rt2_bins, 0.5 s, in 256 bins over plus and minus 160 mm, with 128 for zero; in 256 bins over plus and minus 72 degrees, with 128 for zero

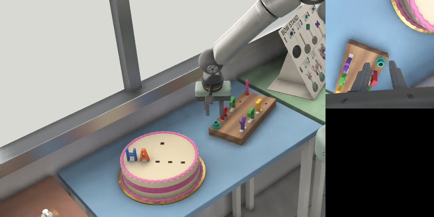R 419 353 923, 15 -14 -98, 69 73 1, 34. Camera -624 1233 1882, 69 -45 -56, -60 -80 -10

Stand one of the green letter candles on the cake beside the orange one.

0 119 34 112 128 128 82 176
